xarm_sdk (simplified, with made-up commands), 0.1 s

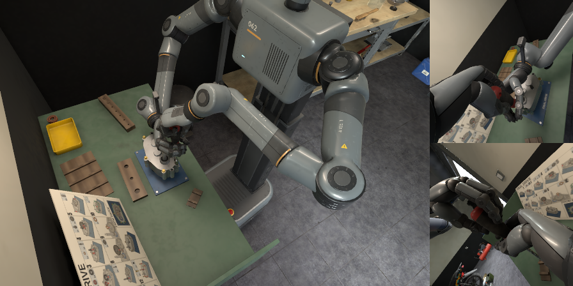R 418 -5 1089, -49 87 1, 87 49 -1, 4, tips 17 37 123, 24 57 125, 6 57 125, -14 57 121. L 432 -29 1140, 0 1 -100, -68 73 1, 25, tips 17 -26 124, 26 -69 125, 6 -67 125, -13 -40 61. Base. Camera 698 392 1807, -42 -39 -82, -77 63 10
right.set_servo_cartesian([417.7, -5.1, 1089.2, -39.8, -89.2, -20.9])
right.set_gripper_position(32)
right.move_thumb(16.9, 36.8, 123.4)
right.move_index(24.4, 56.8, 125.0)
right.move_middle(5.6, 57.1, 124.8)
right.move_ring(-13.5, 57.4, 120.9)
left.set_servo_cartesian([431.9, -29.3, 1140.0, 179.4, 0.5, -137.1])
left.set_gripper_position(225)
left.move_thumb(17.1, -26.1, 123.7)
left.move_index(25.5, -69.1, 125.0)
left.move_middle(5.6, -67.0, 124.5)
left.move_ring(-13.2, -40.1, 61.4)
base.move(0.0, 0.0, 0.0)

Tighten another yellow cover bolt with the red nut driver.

right.set_servo_cartesian([418.3, -6.3, 1088.6, -37.2, -89.2, -23.4])
right.set_gripper_position(31)
right.move_thumb(17.0, 36.6, 123.8)
right.move_index(24.2, 56.4, 124.5)
right.move_middle(5.6, 57.4, 124.7)
right.move_ring(-13.9, 57.7, 120.9)
left.set_servo_cartesian([432.7, -30.6, 1141.0, 179.7, 0.0, -162.1])
left.set_gripper_position(92)
left.move_thumb(18.2, -38.5, 120.1)
left.move_index(24.6, -61.8, 123.6)
left.move_middle(5.6, -61.3, 122.6)
left.move_ring(-13.2, -40.1, 58.9)
